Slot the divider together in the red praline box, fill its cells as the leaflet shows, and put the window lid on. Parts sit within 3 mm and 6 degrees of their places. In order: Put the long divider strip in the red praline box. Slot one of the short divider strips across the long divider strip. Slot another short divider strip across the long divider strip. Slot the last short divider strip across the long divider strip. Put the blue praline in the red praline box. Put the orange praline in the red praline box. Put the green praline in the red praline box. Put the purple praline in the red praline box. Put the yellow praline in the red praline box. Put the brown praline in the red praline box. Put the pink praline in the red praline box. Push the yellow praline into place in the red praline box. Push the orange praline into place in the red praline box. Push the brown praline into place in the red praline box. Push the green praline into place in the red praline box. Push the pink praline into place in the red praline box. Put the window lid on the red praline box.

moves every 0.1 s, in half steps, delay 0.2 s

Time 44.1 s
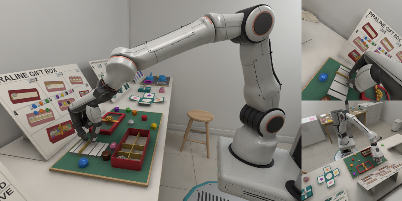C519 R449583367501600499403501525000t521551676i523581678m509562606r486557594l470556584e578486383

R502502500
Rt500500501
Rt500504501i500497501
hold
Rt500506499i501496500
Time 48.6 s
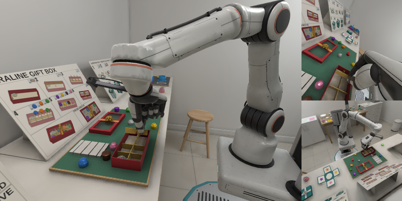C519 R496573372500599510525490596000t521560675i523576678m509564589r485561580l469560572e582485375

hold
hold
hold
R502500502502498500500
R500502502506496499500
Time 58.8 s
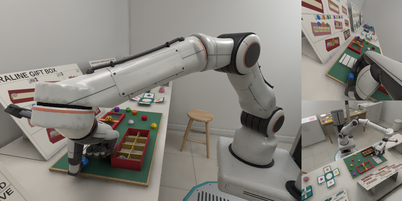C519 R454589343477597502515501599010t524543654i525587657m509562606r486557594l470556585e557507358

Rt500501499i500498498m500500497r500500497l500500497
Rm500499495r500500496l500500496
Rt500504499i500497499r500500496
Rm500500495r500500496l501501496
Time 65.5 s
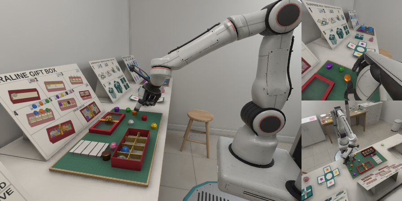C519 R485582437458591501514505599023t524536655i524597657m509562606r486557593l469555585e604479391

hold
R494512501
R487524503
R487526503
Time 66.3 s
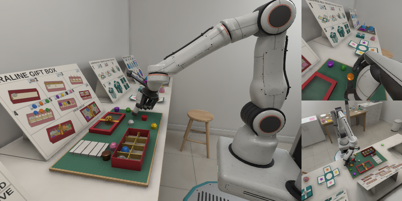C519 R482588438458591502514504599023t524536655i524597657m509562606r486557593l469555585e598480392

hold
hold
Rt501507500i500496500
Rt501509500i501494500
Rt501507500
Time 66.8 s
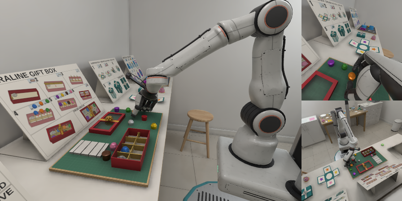C519 R481590438458591502514504599021t524537655i524597657m509562606r486557593l469555585e597480392

Rt500502500i501494500
Rt500499500i501494500
Rt500496499i500498499m500500499
Rt500499499i500499498m500500496r500501497l501501497
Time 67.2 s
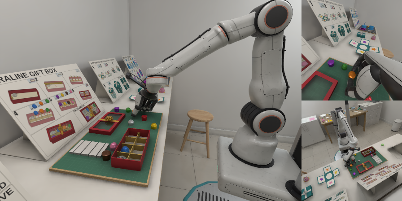C519 R481590438458591502514504599012t524542655i525590658m509562606r486557593l469555585e597480392

Rm500499495r500500496l501501496
Rt500504499i500496499m500500495r500500496
Rm500500495r500500496l501501496
Rr500501496
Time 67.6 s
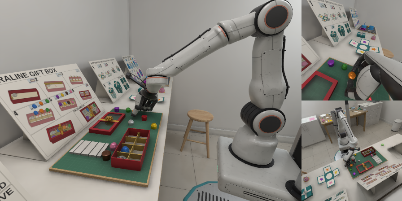C519 R481590438458591502514504599012t524541654i525588656m509562600r486557589l470556581e597480392

R502496498m500501497l500501497
R502482490r500501498
R501466478
R502454453
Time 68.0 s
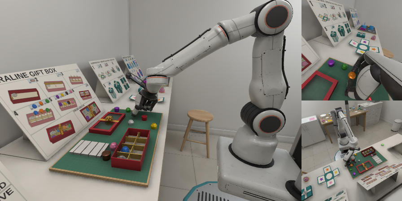C519 R482588437458591502514504599012t524542654i525588656m509563596r486558586l470557577e598480392

R504452429
R504458413
R503472406
R504486402
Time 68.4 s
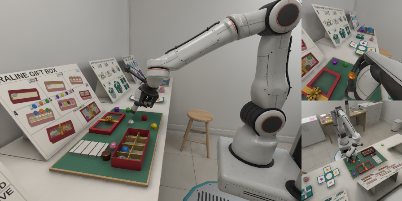C519 R482579423458591503514504599012t524542654i525588656m509563596r486558585l469557577e603479389

R505496399
R505500399498500500500
R505502399
R504502400
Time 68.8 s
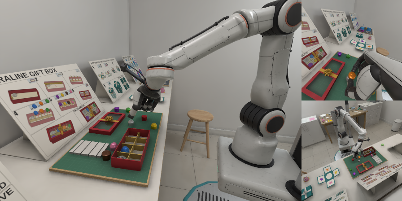C519 R483577401457590503515503599012t524542654i525588656m509563596r486558585l469557577e602479387

R504502400
R503504404
R503508415498500500500
R503512435
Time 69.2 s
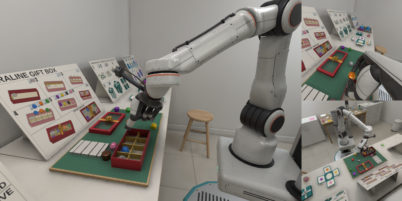C519 R483577379457590504515503599012t524542654i525588656m509563596r486558585l469557577e597480382

R503512458
R502506480
hold
hold
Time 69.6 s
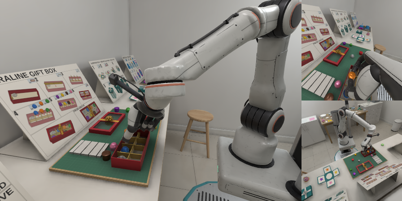C519 R484579369458590504516503599012t524542654i525588656m509563596r486558585l469557577e594481378

R502500502
hold
hold
R502508498
R503520497
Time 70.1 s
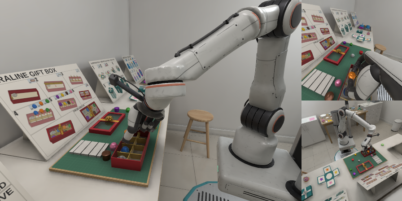C519 R484580369458591503515504599012t524542654i525588656m509563596r486558585l469557577e594481378

R503524497
R502518500
R502510500
Rt500501500
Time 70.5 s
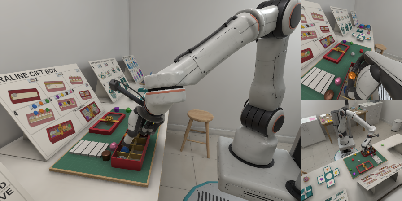C519 R484584368458591503515504599012t524542654i525588656m509563596r486558585l469557577e592482377

Ri500499500
R502498502t500499500i500501500
Rt500499500i500502500
Rt500498500i500502500
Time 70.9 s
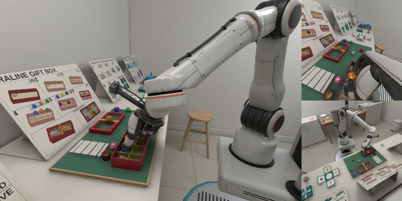C519 R484585368458591503515504599013t524541654i525588657m509563596r486558585l469557577e592482377

Rt500497500i500502500
Ri500502500
Rt500499500i499503500m500499504r500500503l500499502
Rt500501500m500499506l501498504
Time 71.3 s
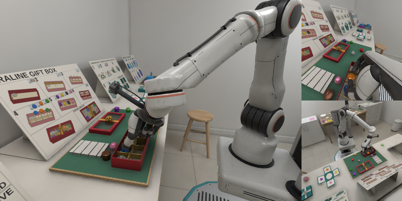C519 R484585368458591503515504599017t524539654i525591657m509563596r486558585l469557577e592482377

Rm500500507l501498504
Ri500501500r500500503l501499503
Rl500500502
Rr499500503l500500502
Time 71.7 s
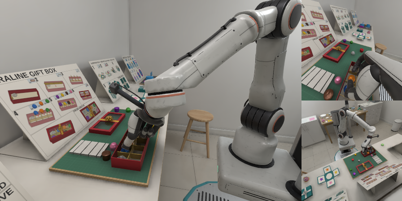C519 R484585368458591503515504599017t524539654i524593657m509562603r486558589l470555581e592482377

Rr500499502
Ri500501499
R501496504t500497500i500503499
R500484518500498498500i499504500m500500501r500500501l500500501
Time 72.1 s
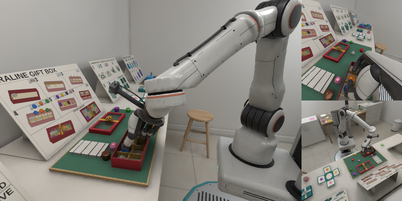C519 R484585368458591503515504599018t524539654i524594657m509562604r486558592l470555583e592482377

R495470538499498496500
R491470566499500494500t500498500m500500501
R487476591499500494500r499500501
R486486606500500492500m500500501
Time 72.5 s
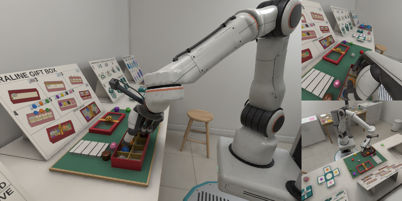C519 R483581374460592502514504599022t524536654i524598656m509562604r486557593l469555584e594481381

R488492608502502492500r500500501
R485498609502502492500
R485498609502500492500
R485498609504500493500
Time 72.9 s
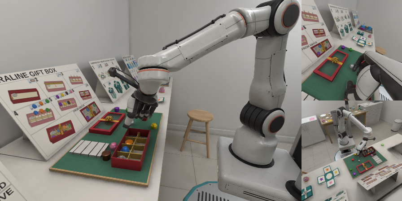C519 R481579396466594501514504599024t524535654i524598656m509562605r486557594l469555584e595480385

R487498612503502495500
R487498612501502494500
R485498609502500492500
R487504604504500493500
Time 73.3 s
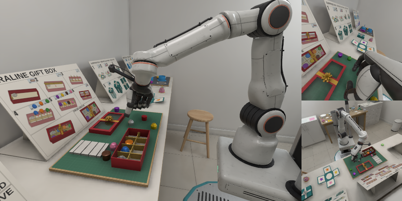C519 R478579421472596501514503599024t524535654i524598656m509562605r486557594l469555584e592481390

R488508596503502495500
R491512574503502497500
R493512550503500497500
R497506524
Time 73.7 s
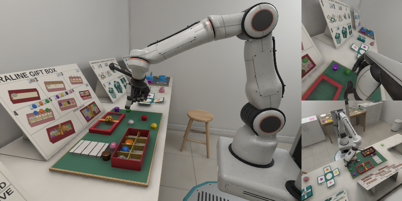C519 R475580444478598501514502599024t524535654i524598656m509562605r486557594l469555584e585483395

R501502506
hold
hold
hold
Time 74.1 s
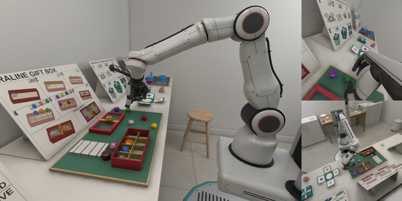C519 R474582447479598501514502599024t524535654i524598656m509562605r486557594l469555584e583484395

hold
R498510500
R496522499502500502500
R494524499
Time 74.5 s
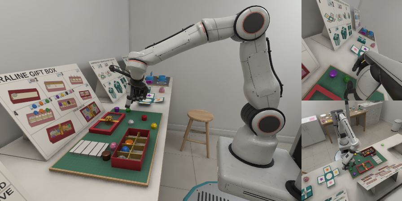C519 R474582447479598502514501599024t524535654i524598656m509562605r486557594l469555584e583484395

R496520499
R498516500
R500514500
R500508500
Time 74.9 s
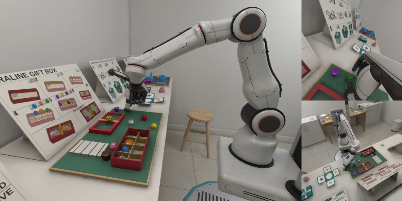C519 R473588447478598503514501599024t524535654i524598656m509562605r486557594l469555584e580485396

hold
hold
Rt500503500i500497500
Rt500506500i500495500
hold
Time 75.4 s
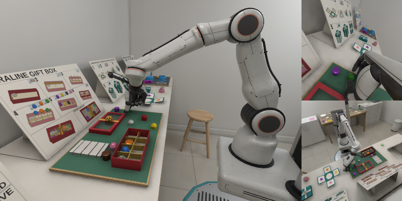C519 R472589447478598503514501599024t524535654i524598656m509562605r486557594l469555584e580485396

Ri500495500
Ri500495500
Rt500501500i500495500
Rt500502500i500495500
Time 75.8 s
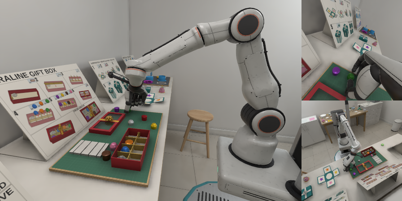C519 R472589447478598503514501599015t524541654i524592657m509562605r486557594l469555584e580485396

Rt500503500i500495500
Rt500504500i501495500
Rt500504500i501495500
Rt500500499i500498499
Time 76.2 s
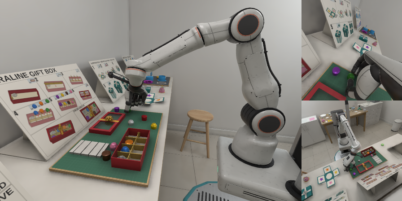C519 R472589447478598503514501599010t524543655i525586657m509562605r486557594l469555584e580485396

Rt500501499i500498498m500500496r500500497l501501497
Rm500499495r500500496l501501496
Rt501504499i501497499r500500496
Rm500500495r500500496l501501497
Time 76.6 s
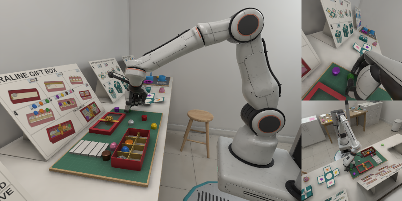C519 R472589447478598503514501599009t524543654i525585656m509562603r486557592l470556583e580485396

Rr500500496l500501497
Ri500497499m500501496r500501497
R502496498r499501497
R504484491
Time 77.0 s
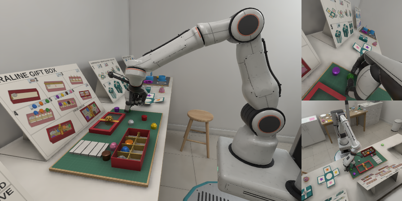C519 R472589447478598503514501599009t524544655i526585657m509562597r486557587l470557578e580485396

R507466479
R512454456
R516450432
R519460416
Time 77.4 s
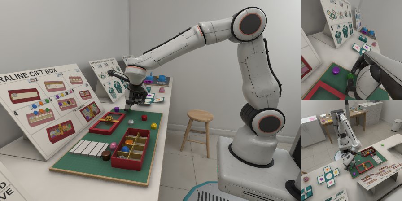C519 R473584443478597503515500599009t524544655i525585657m509563596r486558585l469557578e584484394

R521470408
R522484404
R520494402
R522500403498500498500
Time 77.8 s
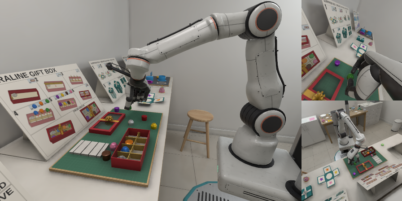C519 R477576424477597503515500599009t524544655i525585657m509562596r486558585l469557578e590482389

R522500403
R522500403
R522500403
R521504408
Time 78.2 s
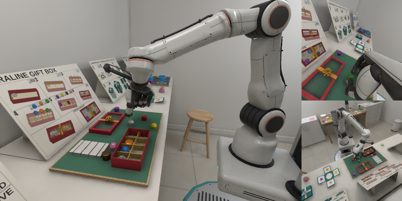C519 R481576403478597504515499599009t524544655i525585657m509562596r486558585l469557578e592481385

R519508416
R514512438
R509512459
R504508481
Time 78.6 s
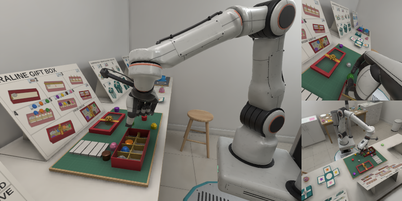C519 R486578382478597504515499599009t524544655i525585657m509562596r486558585l469557578e591482381

hold
R502498500
hold
R504500501
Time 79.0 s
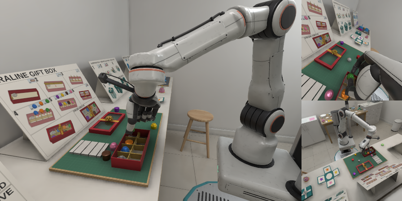C519 R486579380478598503515500599009t524544655i525585657m509562596r486558585l469557578e590482380

R507504504
R511510505498502500500
R507512504
R504510501
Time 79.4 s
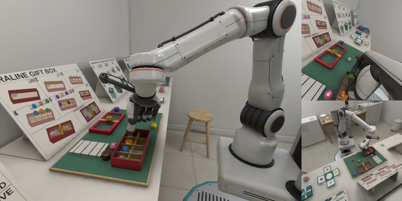C519 R487580380478598503515501599009t524544655i525585657m509562596r486558585l469557578e591482380

R504506501
Rt500503499i500498500l501500499
Rt500501500i500499500l501500500
Rt500499500i500501500l500500501
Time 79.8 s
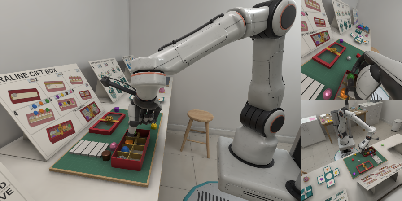C519 R488582380478598502516501599009t524544655i525585657m509562596r486558585l469557577e590482380

Rt500498500l500500501
Rt500496500i499506500m500500502r500500502l500499502
Ri499507500m500499505r500498504l500500502
Rt500499500m500498505r500499506l501500502
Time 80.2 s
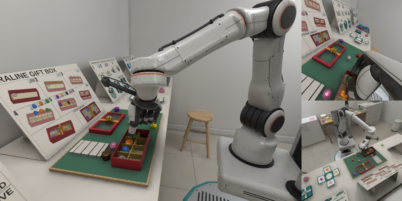C519 R488582380478598502516501599010t524543655i525586657m509562596r485558585l469557578e590482380

Rm499500506r500500506l501500502
Rt500501500m499501505r500500503l501500502
Rm500500503r500500502l500500502
Rm500500502l500500502
